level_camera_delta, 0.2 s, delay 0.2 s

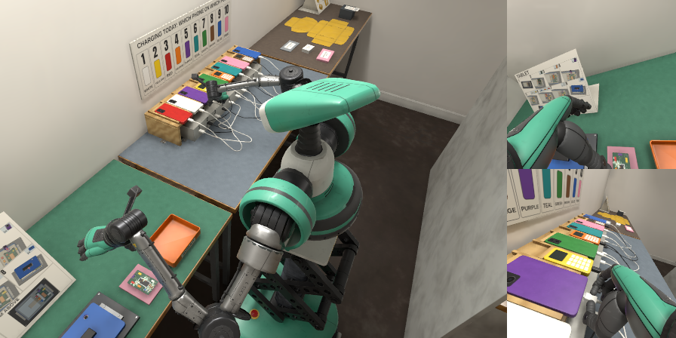R -141 901 1313, -30 92 26, 51 -8 86, 2, tips 17 34 106, 18 57 108, 7 45 62, -11 43 55, -22 42 51. L -343 810 464, 1 98 18, 100 0 -3, 96, tips 15 12 123, 21 -106 124, 4 -106 125, -13 -107 122, -28 -104 102. Base. Camera 1014, 5 72 70, 100 -6 0

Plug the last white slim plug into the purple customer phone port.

R492500504500500500498t504517490i504484489m500500500r500500500l501499500 L498501501500500500500 B500500500
